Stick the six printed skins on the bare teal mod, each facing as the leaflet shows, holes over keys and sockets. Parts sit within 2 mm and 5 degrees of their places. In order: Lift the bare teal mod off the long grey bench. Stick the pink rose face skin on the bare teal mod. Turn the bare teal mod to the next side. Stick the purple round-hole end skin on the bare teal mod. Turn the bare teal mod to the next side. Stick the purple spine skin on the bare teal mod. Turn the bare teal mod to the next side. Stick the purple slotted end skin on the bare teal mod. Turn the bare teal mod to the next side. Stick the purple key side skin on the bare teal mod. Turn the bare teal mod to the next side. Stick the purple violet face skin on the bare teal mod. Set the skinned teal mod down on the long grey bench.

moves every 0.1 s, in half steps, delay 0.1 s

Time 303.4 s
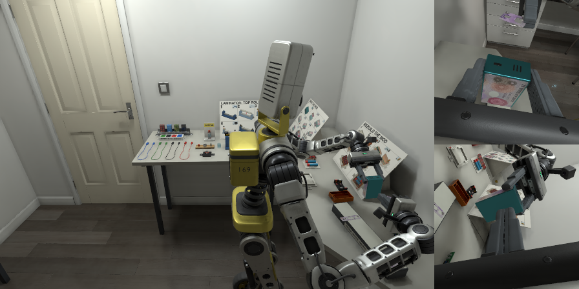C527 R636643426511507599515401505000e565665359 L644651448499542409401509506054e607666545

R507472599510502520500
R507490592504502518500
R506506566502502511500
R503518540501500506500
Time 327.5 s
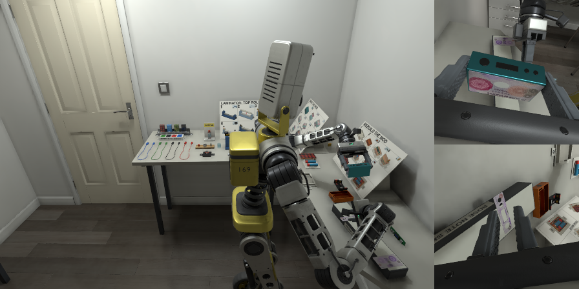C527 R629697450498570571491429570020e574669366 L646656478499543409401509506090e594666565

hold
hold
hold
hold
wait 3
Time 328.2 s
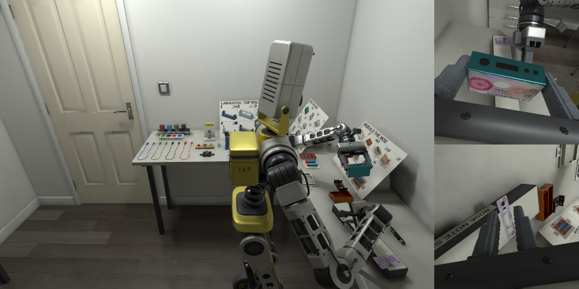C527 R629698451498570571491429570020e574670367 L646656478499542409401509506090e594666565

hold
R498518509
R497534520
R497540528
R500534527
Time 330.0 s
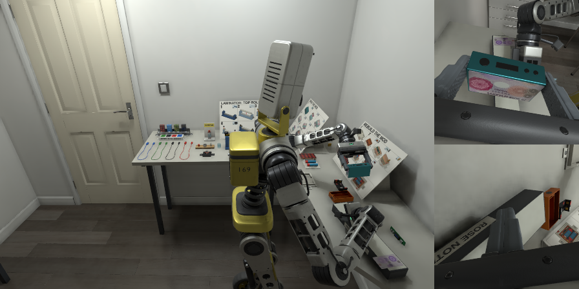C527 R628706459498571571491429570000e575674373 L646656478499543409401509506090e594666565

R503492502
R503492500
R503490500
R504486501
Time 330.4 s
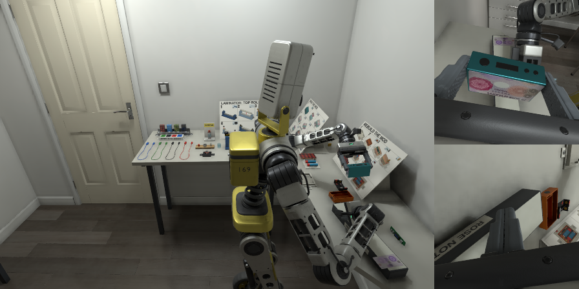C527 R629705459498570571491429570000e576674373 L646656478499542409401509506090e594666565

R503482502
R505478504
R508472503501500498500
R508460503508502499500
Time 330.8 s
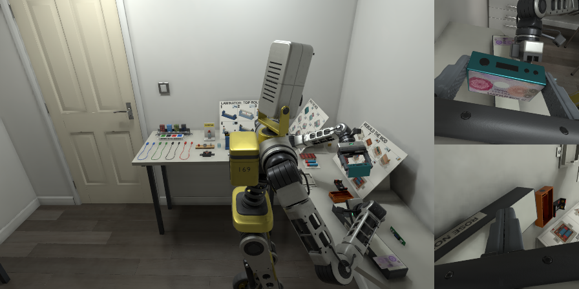C527 R630700460498570571491429570000e578673374 L646656478499543409401509506090e594666565

R505446504518504499500
R505420504532506501500
R508392506542508501500
R510376507547510500500
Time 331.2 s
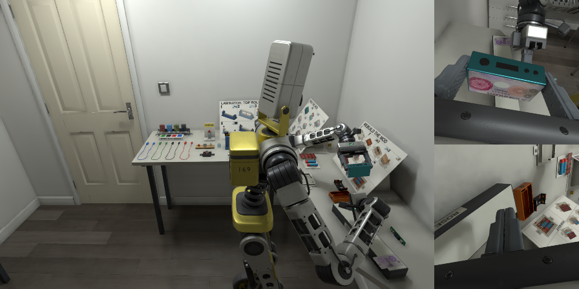C527 R631689460500561580493421560000e577672372 L646656478499542409401509506090e594666565

R508370506552510501500
R509366504552510501500
R510368507552510501500
R512374521548510505500
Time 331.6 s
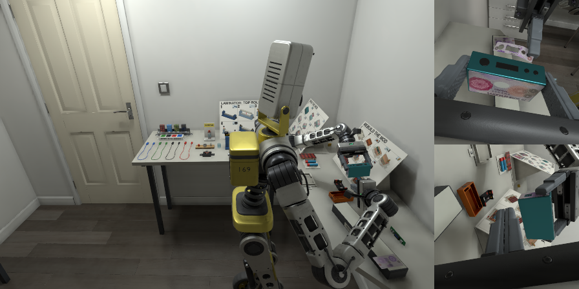C527 R633662461507529595496404529000e574674372 L646656478499542409401509506090e594666565

R510388540542510514500
R509424566527506520500
R506462584512502524500
R505496571504502518500
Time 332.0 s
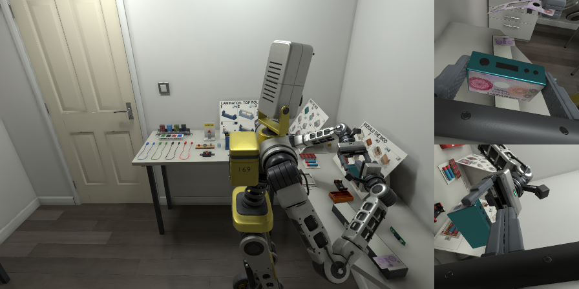C527 R635639470512502599505400501000e579676379 L646656478499543410401509506090e594666565

R504514542501502508500
R503516517
R501506506499500502500
hold
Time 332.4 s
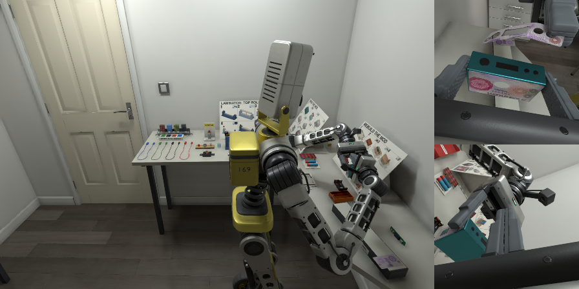C527 R636640480513501599514401499000e583677385 L646656478499543410401509506090e594666565

hold
hold
hold
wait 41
R500500500503490500500
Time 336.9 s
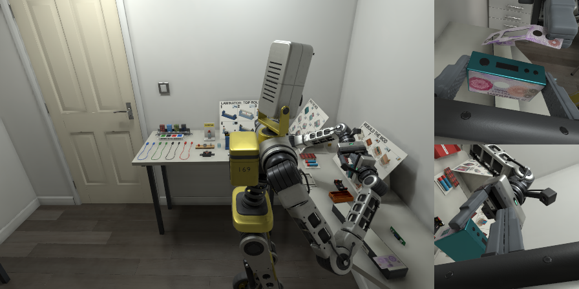C527 R636640480513501599514401499000e583677385 L646656478499543409401509506090e594666565

R500500500504476501500
R501500498506464502500
R500498497509458502500
R500498497509464502500
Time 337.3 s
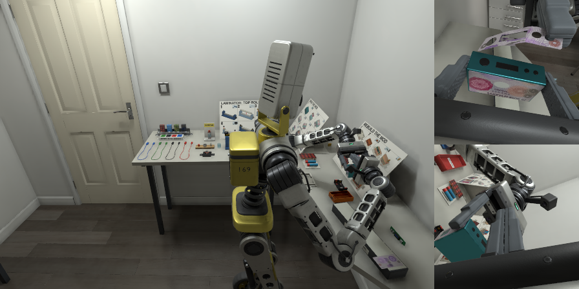C527 R637640480493498600515401499000e589675390 L646656478499543410401509505090e594666565

R498498499506474502500
R498498499503486500500
hold
hold
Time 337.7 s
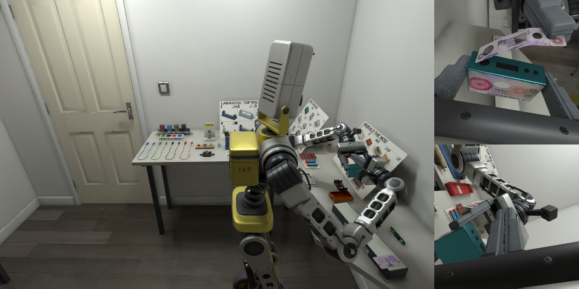C527 R636639480477493597516401497000e592674394 L646656478499543409401509506090e594666565

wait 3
R500502500499500502500
R502502501500502510500
R503502502501502518500
R504500501502500531500
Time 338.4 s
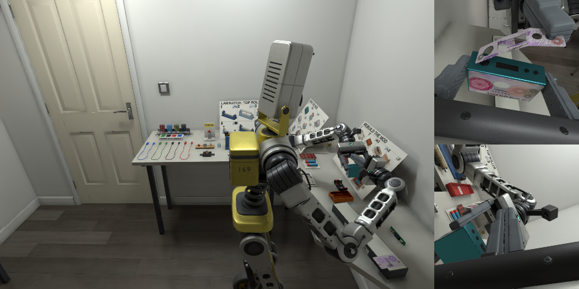C527 R637640480478493597519402497000e592674394 L646656478499543409401509506090e594666565

R506498499501500543500
R506498499502500551500
R507500500503500554500
R504502501501500556500
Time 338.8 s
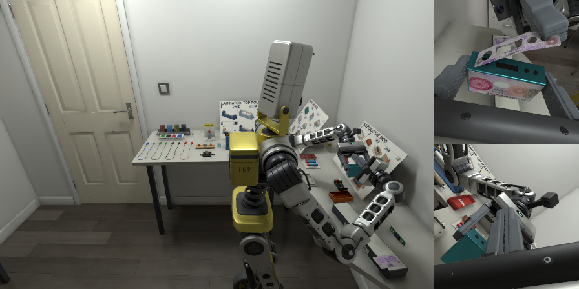C527 R638640480481486597546411496000e590676393 L646656478499542409401509506090e594666565

R504506501500500557500
R503510500500498557500
R503516500500500554500
R504518501499500549500
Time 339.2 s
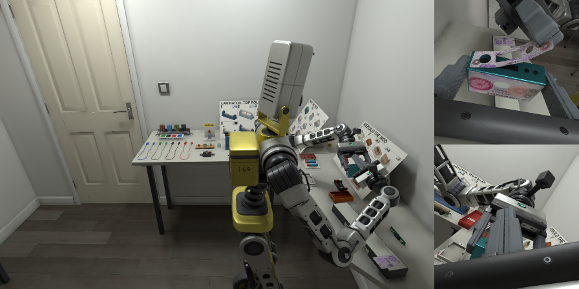C527 R639641480488478597578438496000e587677392 L646656478499542409401509506090e594666565

R504518501500500544500
R506514499500502534500
R506510499499502522500
R502506501498500509500
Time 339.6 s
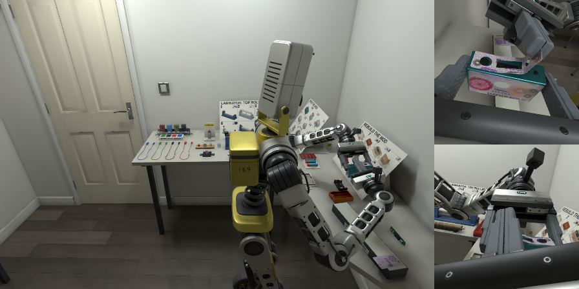C527 R640645480497476597595468495000e583679389 L646656478499542409401509505090e594666565

hold
R500500500500500500500
hold
hold
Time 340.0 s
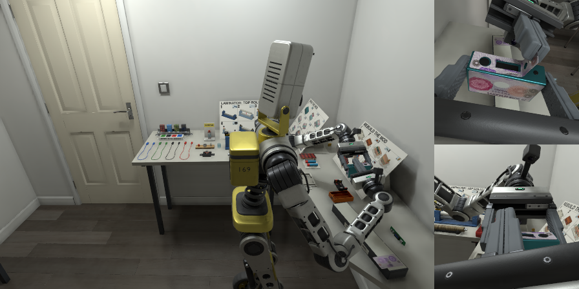C527 R640645480497476597595471495000e583679389 L646656478499543409401509506090e594666565

hold
hold
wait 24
R500500500499500502500
R503500500501500508500
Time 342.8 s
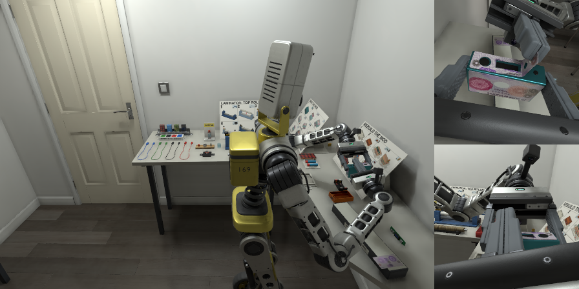C527 R640645480498476597595471495000e583679389 L646656478499543410401509506090e594666565

R504500498501500516500
R504502498502500521500e498496489
R504502498502500521500
R504506498501500516500
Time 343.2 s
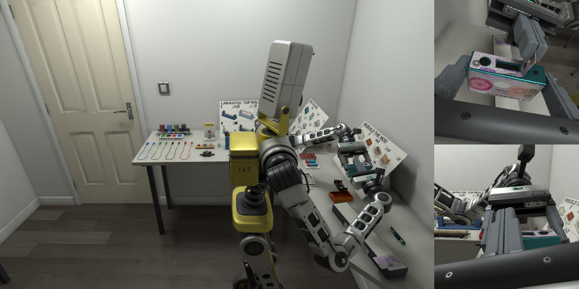C527 R640645480500475597598480495000e583679388 L646656478499543410401509506090e594666565

R503508500
R502512501500500503500
R500514500
hold
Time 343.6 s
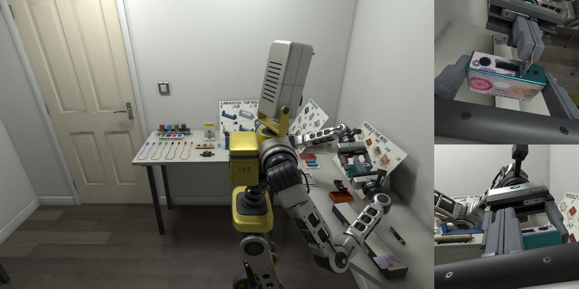C527 R641646480501474596599488495000e582679388 L646657478499543410401509506090e594666565

hold
R500506500 L500492500497500500500
R500504500497500500518
hold
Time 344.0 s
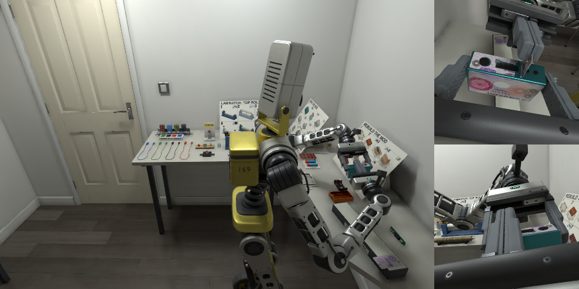C527 R641646480501473596599488495000e582679388 L646656478499543410401509506090e594666565

hold
hold
R503504500497500500534
hold
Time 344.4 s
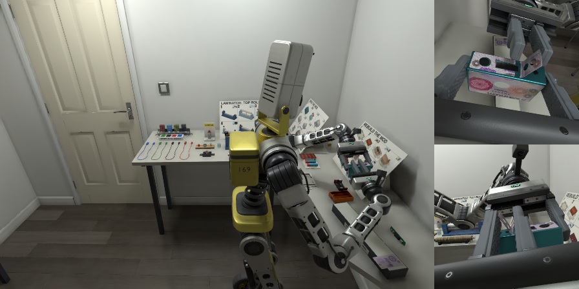C527 R641646480501474596599488495018e582679388 L646656478499542409401509505090e594666565

hold
hold
R500500500500500500514
hold
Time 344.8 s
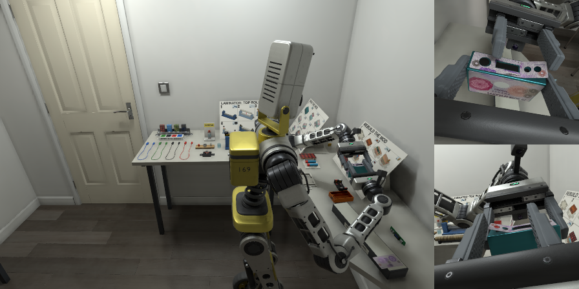C527 R641647480501475597599488496065e582679388 L646656478499542409401509505090e594666565

R499500502498500499500
R499500502490502503500
R503502502480502507500
R505504504466504510500 L500500500
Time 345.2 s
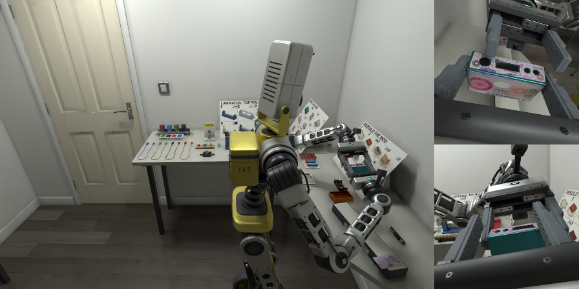C527 R641647480502477597599489495066e583678387 L646656478499542409401509506090e594666565

R505506506459504512500
R503506502462506512500
R503508500468504509500
R496510499481502506500
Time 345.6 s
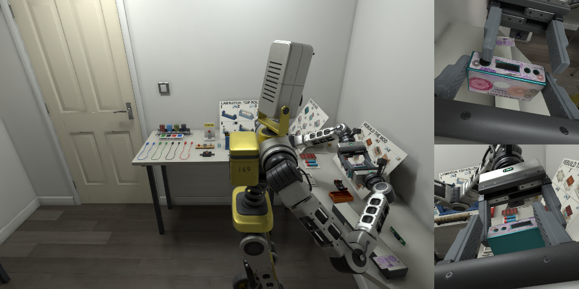C527 R642648481506507600600496494066e592664375 L646656478499542409401509505090e594666565

R487514501
R474512501
R466510502
R462508502
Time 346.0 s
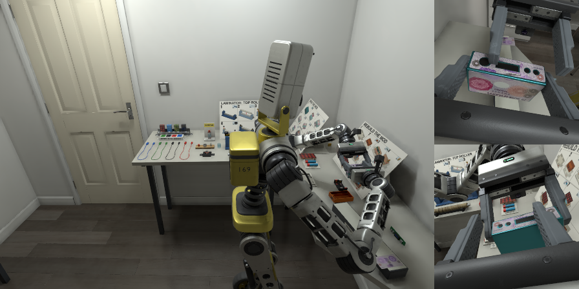C527 R639650481507512599600497493066e590663373 L646657478498543410400508506090e594666565

R459508502
R460508500
R464504498
R476490485496500502500 L500494500497500500500
